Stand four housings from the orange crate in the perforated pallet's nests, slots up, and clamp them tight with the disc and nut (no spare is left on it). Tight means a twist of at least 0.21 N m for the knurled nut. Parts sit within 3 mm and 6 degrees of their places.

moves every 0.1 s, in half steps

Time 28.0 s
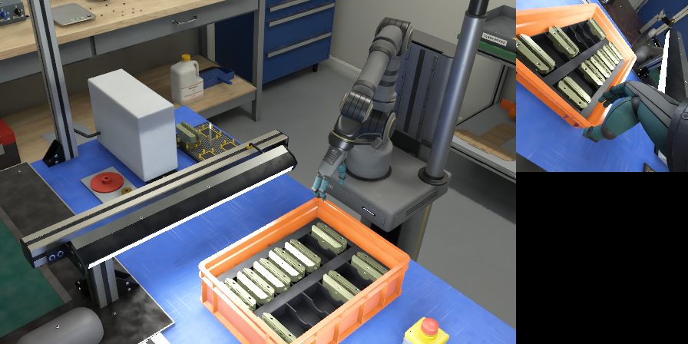C537 R549719527516598515425522437052t513507604i518572606m504571606e590652609

R487552400
R492582444493500505500
R497586479
R500568494
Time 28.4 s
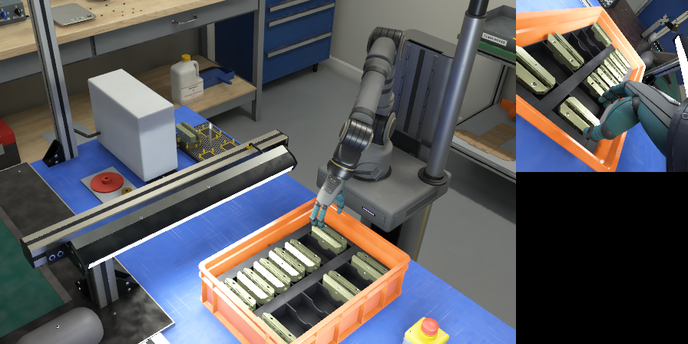C537 R548731514514598513425519437052t513507604i518572606m504571606e584653596

R500538497
R498516499
hold
hold
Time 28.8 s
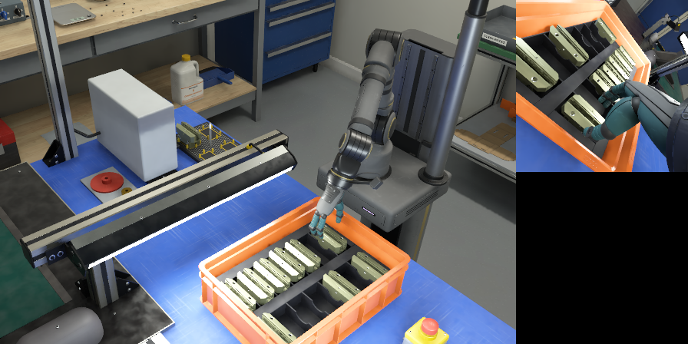C537 R548736514513598511425518436052t513507604i518572606m504571606e583654595

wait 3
R497500500
R496500502
hold
hold
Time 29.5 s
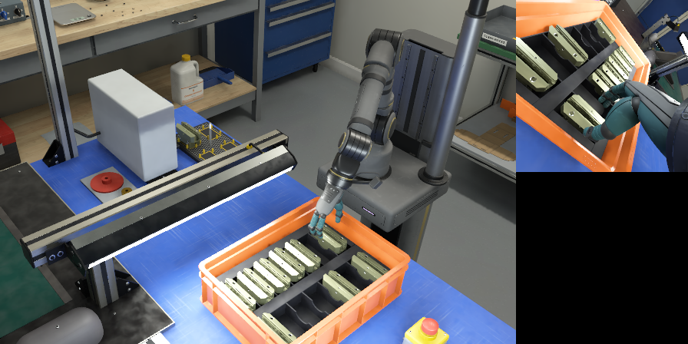C537 R548736514513598511425517436052t513507604i518572606m504571606e583654595

hold
R503516500
R506534502
R506550502
R503550503
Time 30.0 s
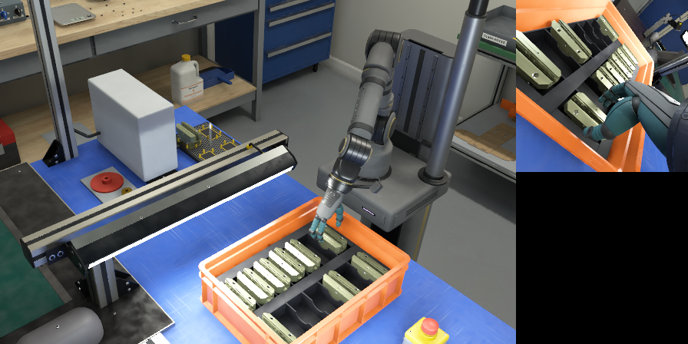C537 R549741514513598511425518436052t513507604i518572606m504571606e583654594

R500534500
hold
hold
hold
Rt500503500i500498500m500497500
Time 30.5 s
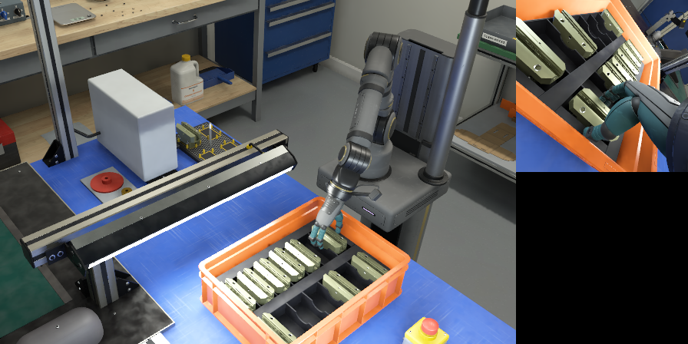C537 R549745514513598511425518436052t513507604i518572606m504571606e582655592

Rt500509500i500493500m500491500
Rt500512500i500489500m500488500
R497500500t500510500i500489500m500494500
Rt500498500i500494500m500500499
